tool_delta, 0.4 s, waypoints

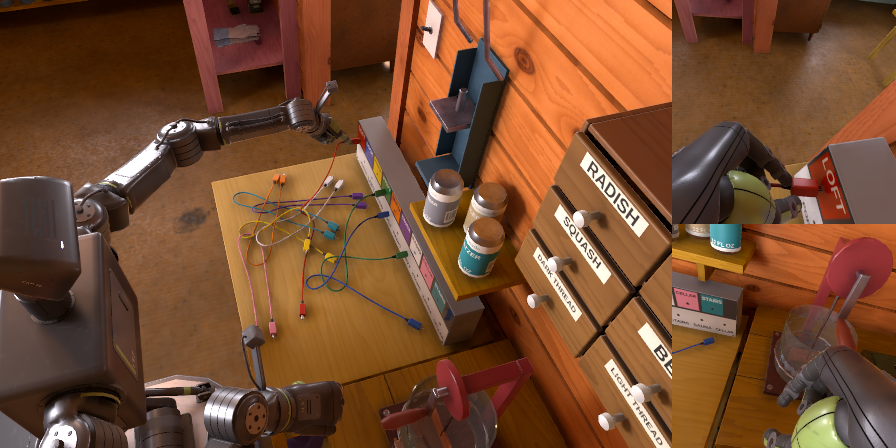R -22 871 331, -2 93 38, 100 0 5, 12, tips 15 28 124, 15 66 125, 7 44 74, -10 40 66, -22 40 59. L 40 1015 1110, 71 70 -3, 30 -34 -89, 2, tips 15 -37 125, 15 -63 127, 6 -44 74, -10 -40 66, -21 -39 60. Base. Camera 1125, 1 78 62, 100 -1 0

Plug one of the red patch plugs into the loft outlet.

R500503501500500500500t499500500i500500500m500500499r500500500l500500500 L495492499498501501503t500505500i501504497m500500501r500500500l500500500 B500500499
